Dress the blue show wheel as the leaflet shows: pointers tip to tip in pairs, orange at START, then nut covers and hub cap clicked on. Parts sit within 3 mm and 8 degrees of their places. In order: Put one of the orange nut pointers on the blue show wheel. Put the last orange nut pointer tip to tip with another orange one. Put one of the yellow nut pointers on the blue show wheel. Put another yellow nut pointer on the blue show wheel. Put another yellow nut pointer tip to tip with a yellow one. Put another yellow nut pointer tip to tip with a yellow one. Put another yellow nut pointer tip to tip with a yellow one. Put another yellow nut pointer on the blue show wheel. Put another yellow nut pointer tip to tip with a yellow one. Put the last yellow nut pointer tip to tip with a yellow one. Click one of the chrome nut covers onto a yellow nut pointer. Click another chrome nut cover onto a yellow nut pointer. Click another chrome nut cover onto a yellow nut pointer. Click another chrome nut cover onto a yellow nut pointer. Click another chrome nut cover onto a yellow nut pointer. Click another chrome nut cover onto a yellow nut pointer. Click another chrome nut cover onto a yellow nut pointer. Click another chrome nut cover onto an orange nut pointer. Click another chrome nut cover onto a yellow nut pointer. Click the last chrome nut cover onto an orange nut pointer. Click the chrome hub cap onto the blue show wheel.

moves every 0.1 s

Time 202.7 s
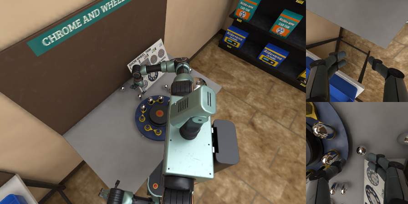C560 R473790445503600496419505558052t500465645i512534647m488534647e547708438 L437782255466594504587533464052t500535646i512466646m488466646e531752241

R498516510504466504500
R500515504503477503500
R501513500502487502500
R501507499502495501500
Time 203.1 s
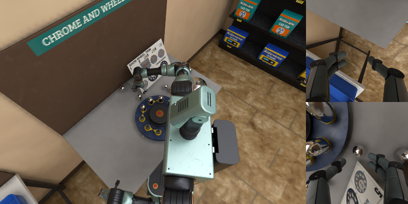C560 R473797447500600500405500532052t500465645i512534647m488534647e548714434 L437782255466594504587533464052t500535646i512466646m488466646e531752241

hold
R501499499500500500500
hold
hold
hold
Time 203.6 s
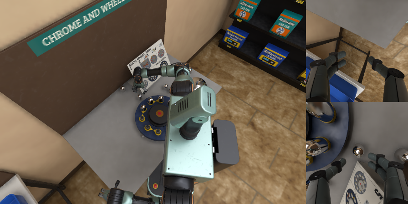C560 R473797447500600500405500532052t500465645i512534647m488534647e548715434 L437782255466594504587533464052t500535646i512466646m488466646e531752241

R498502498
R497506497
R497515497
R500523498
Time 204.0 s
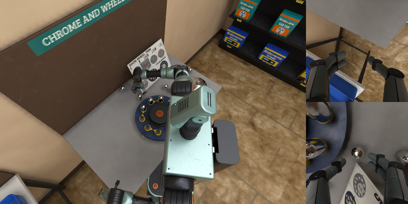C560 R472801446500600500405500532052t500465645i512534647m488534647e547720430 L437782255466594504587533464052t500535646i512466646m488466646e531752241

R501529498
R501529499
R501522499
R500513499t500504500i500496500m500496500
